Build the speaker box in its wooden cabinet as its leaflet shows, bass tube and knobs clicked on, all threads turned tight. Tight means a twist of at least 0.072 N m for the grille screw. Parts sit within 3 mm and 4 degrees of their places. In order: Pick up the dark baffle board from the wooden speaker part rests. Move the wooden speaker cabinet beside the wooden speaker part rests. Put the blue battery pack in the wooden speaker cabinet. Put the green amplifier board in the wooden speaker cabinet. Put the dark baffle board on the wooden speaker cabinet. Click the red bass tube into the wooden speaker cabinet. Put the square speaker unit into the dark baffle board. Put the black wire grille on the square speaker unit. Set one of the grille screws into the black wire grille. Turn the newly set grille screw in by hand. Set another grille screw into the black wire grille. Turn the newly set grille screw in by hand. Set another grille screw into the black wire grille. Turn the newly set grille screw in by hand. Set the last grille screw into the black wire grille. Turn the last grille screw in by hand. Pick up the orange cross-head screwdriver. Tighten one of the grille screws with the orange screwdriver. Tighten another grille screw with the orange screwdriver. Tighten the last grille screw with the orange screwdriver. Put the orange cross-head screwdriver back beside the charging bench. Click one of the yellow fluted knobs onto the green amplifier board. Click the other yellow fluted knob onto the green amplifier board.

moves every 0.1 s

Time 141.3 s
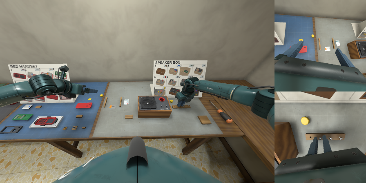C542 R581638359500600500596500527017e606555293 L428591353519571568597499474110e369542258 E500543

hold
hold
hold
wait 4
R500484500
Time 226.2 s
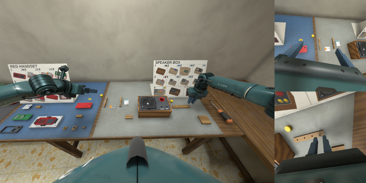C542 R599631360500600500600500501017e612552289 L428591353519571568597499474110e369542258 E500543

hold
hold
R499508500500500499500
R498515499
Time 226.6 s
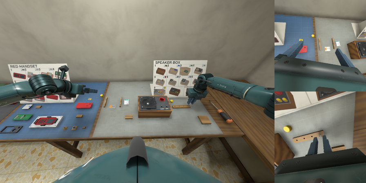C542 R599633360500600500600500501017e612553289 L428591353519571568597499474110e369542258 E500543

R498518499
R500516500
R500510500
R500503500
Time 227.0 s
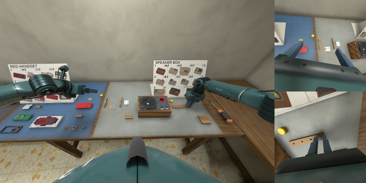C542 R598638359500600500600500501017e610556290 L428591353519571568597499474110e369542258 E500543

hold
hold
R500500500500500500483
hold
hold
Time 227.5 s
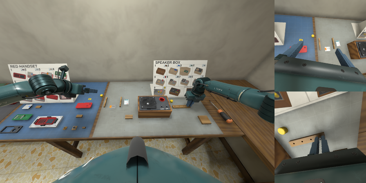C542 R598638359500600500600500501009e610556290 L428591353519571568597499474110e369542258 E500543

hold
hold
hold
R497486499500497500500
R492471498500494500500
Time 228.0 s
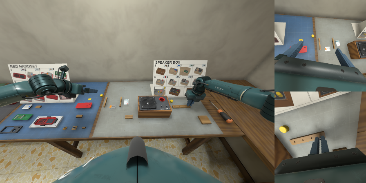C542 R597635359501600500600499503008e611555289 L428591353519571568597499474110e369542258 E500543

R478464494500490501500
R465465489500486501500
R457467487500484500500e504482500
R455469487499485500500
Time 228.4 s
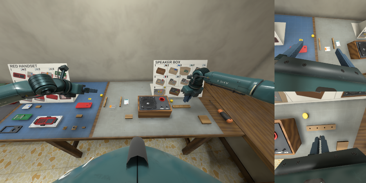C542 R583619355501600501597499523008e614547287 L428590353519571568597499474110e369542258 E500543

R454472486499485501500
R452473486499485501500
R451475486499485500500
R450477486499485500500
